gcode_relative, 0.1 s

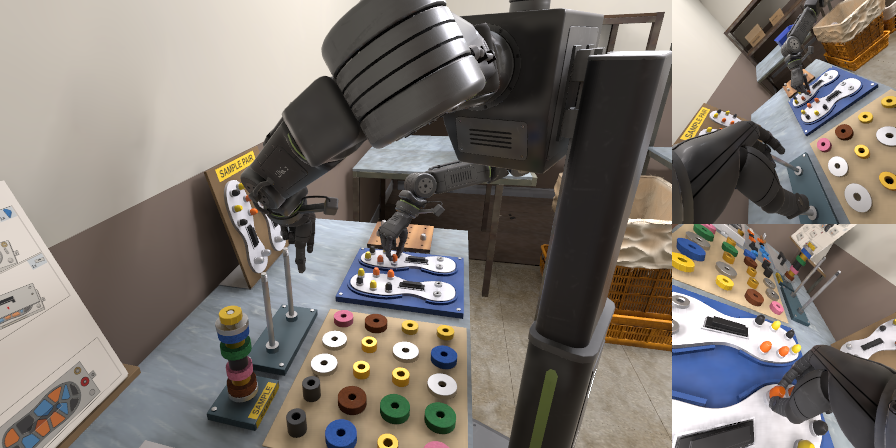R 329 -49 51, 0 0 -100, 26 96 0, 3, tips 13 29 104, 13 52 105, 6 38 53, -9 36 48, -19 35 43. L 263 342 238, 0 0 -100, -54 84 0, 38, tips 13 -5 104, 12 -73 105, 5 -36 63, -9 -33 55, -18 -33 50. Base. Camera -195 779 572, 61 -69 -40, -76 -65 -3

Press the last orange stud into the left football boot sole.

T1 G91 G1 X0.0 Y-0.1 Z-1.9 A0.0 B0.0 C0.0 S0.0
T2 G91 G1 X0.0 Y0.0 Z0.0 A0.0 B0.0 C0.0 S37.5
